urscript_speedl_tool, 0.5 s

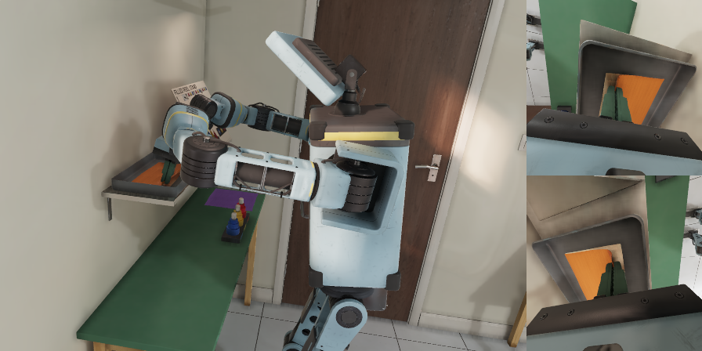R -239 412 1276, -27 96 4, 95 27 -13, 2. L -265 413 1091, -27 96 4, -96 -27 12, 2. Base. Camera 804, 3 33 95, 100 -9 0

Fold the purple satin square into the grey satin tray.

speedl(in_tool([0.000, 0.000, 0.000, 0.00, 0.00, 0.00]), a=5) # right
rq_move(214) # right
speedl(in_tool([0.000, 0.000, -0.002, 0.00, 0.00, 0.00]), a=5) # left
rq_move(214) # left
set_base([0.000, 0.000, 0.000])
